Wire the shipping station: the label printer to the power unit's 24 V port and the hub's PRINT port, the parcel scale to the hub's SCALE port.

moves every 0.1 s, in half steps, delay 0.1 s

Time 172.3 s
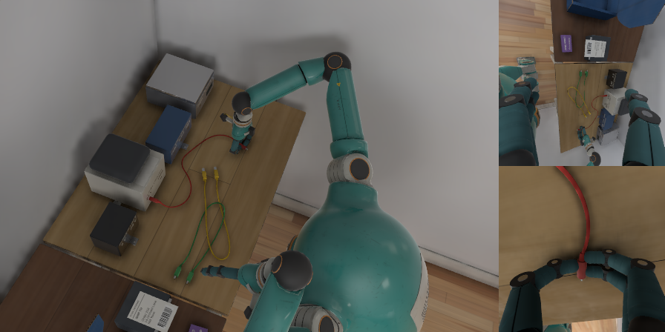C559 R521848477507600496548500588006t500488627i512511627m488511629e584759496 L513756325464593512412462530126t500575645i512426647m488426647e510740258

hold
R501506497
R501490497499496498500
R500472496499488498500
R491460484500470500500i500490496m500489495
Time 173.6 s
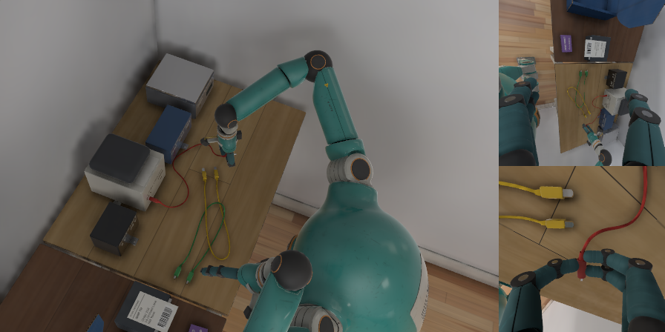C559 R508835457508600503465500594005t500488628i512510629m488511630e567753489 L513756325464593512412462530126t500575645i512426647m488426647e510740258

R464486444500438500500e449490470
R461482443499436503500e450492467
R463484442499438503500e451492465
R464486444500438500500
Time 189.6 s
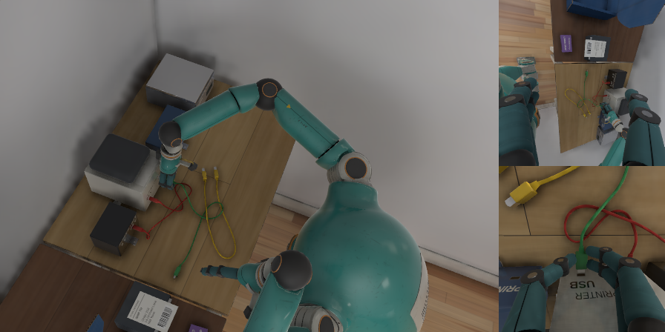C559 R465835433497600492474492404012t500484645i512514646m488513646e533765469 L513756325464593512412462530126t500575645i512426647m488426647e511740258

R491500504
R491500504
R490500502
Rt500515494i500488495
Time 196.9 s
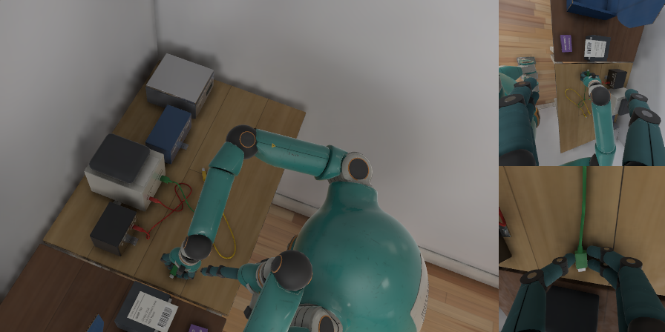C559 R475842363476597505592524468016t500482646i512515646m488516646e516763426 L513756325464593512412462530126t500575645i512426647m488426647e510740258

R493510503489500470500e493532503
R493512503489500470500i500502502e492534497
R496510502493500479500t500502499
R498510501i500502501
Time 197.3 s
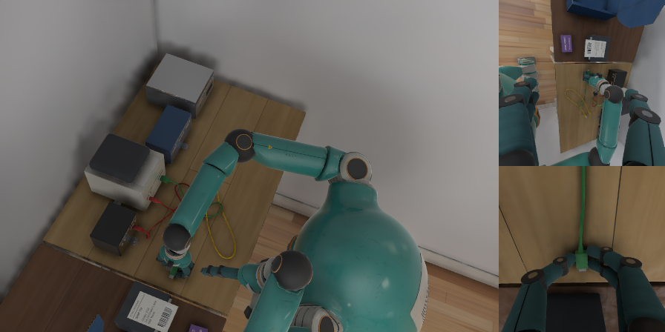C559 R474843363497600497594502467016t500483646i512515646m488516646e515769427 L513756325464593512412462530126t500575645i512426647m488426647e510740258

Rt500509497i500494498m500493498
Rt500518493i500488495m500487495
Rt500524489i500482493m500482493
Rt500522489i500483493
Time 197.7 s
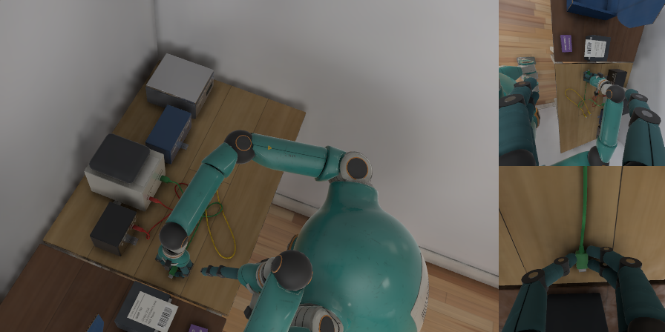C559 R474843363498600497594501467013t500485645i512515646m488515646e514770426 L513756325464593512412462530126t500575645i512426647m488426647e511739258

Ri500483493
hold
hold
R504490498499504498500
R503472503499510498500
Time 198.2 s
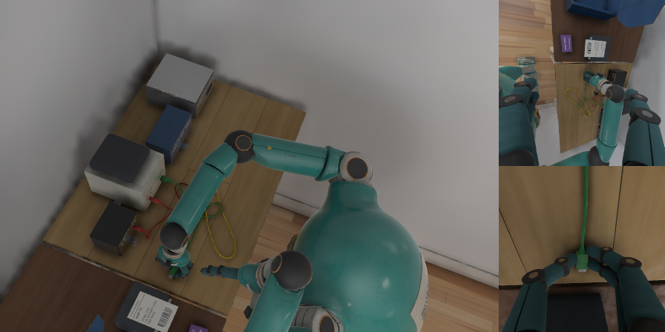C559 R474843363498600497594501466011t500486645i512514645m488514646e514770426 L513756325464593512412462530126t500575645i512426647m488426647e511739258

R503458521499522498500t500519492i500485494m500485494
R505460546498536496500t500514494i500488496m500489496
R507468574498544496500e519470566
R510476590498546496500e526472583
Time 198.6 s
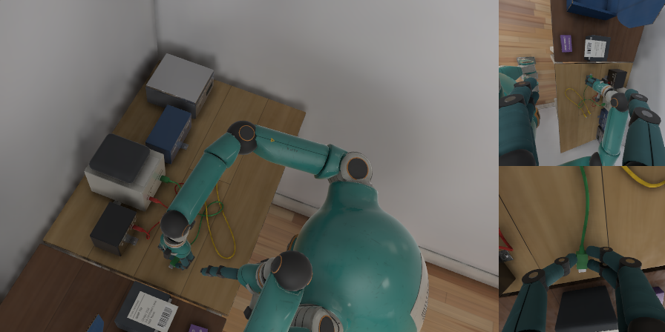C559 R475835370500600496585499448012t500485645i512514646m488515646e516766431 L513756325464593512412462530126t500575645i512426647m488426647e511739258

R511480598499546498500e531474585
R512482600498546496500
R509480599498546496500t500516493i500487494m500488495
R509484599498548496500t500515494i500487495
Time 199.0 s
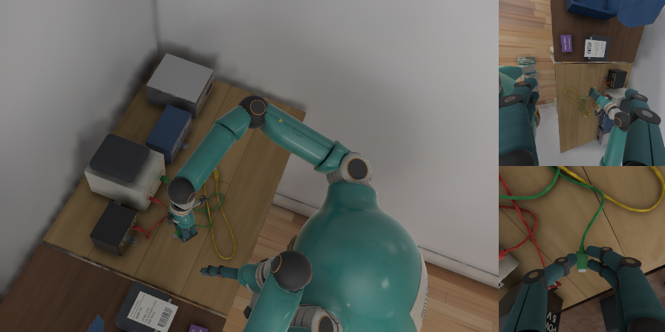C559 R477831389499600495565497424012t500485645i512514646m488515646e522761450 L513756325465593512412462530126t500575645i512426647m488426647e510740258

R511488598498546496500e544488570
R512490600499542498500i500488495m500489496e550486567
R510494601499538498500e550492563
R510500601499536498500e550498559
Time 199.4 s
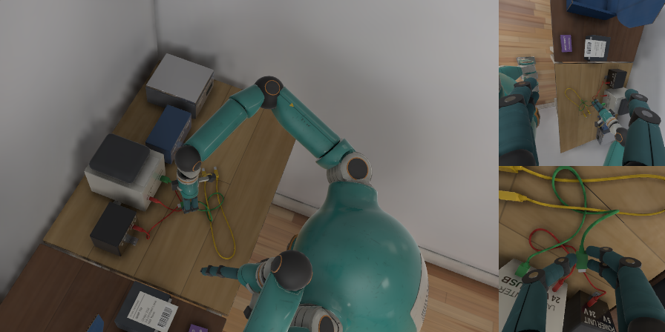C559 R480828413499600494532495405012t500485645i512514646m488514646e533758466 L513756325464593512412462530126t500575645i512426647m488426647e511740258

R510502601499534498500e551502554
R511502603499534498500e554504552
R512502600499534498500e551504545
R511504598499534498500e551504541
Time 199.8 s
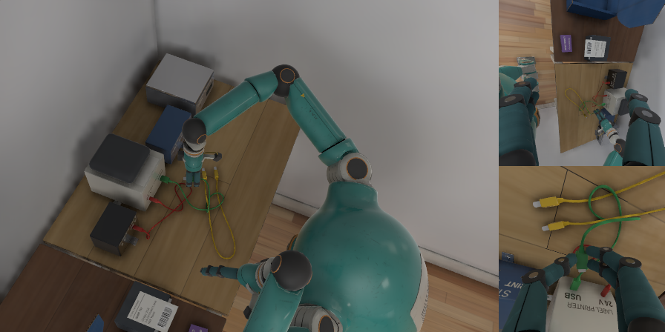C559 R482828435498600493506493400012t500485645i512514646m488514646e544758478 L513756325464593512412462530126t500575645i512426647m488426647e511740258

R502506589497532499500e537506529
R495512577500530500500
R480520553500526500500
R468526532500524500500
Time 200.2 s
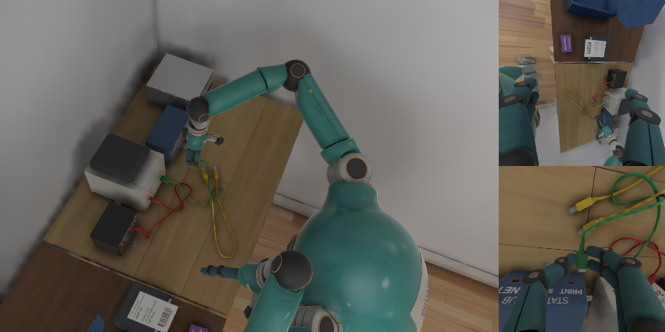C559 R483830452497600493485492401012t500485645i512514646m488514646e553760485 L513756325464593512412462530126t500575645i512426647m488426647e511740258

R464526518500520500500
R470522511500514500500
R483512506500508500500
hold
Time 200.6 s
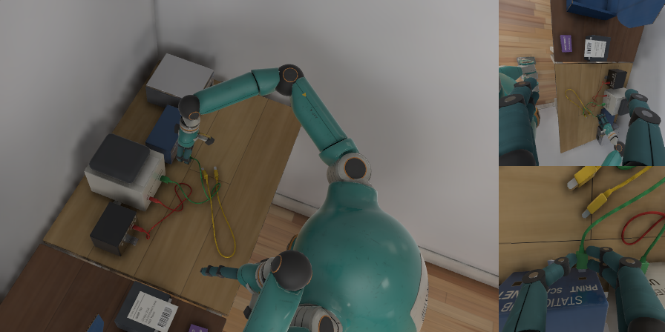C559 R476835457497600492469492405012t500485645i512514646m488514646e549763483 L513756325464593512412462530126t500575645i512426647m488426647e510740258

R500500500501500502500
hold
hold
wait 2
R494498501501498497500
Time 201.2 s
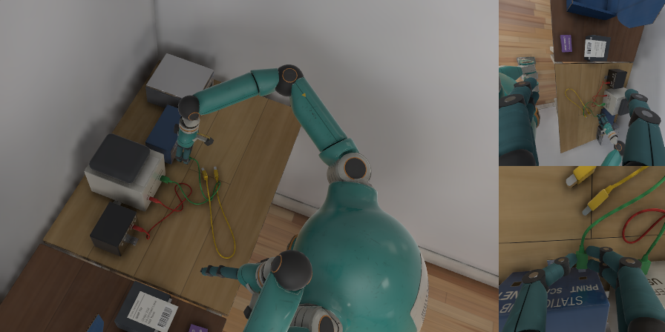C559 R476835457496600493469492405012t500485645i512514646m488514646e548764483 L513756325464593512412462530126t500575645i512426647m488426647e510740258

R486498502503496497500
R486500502
R488500503
R491500504
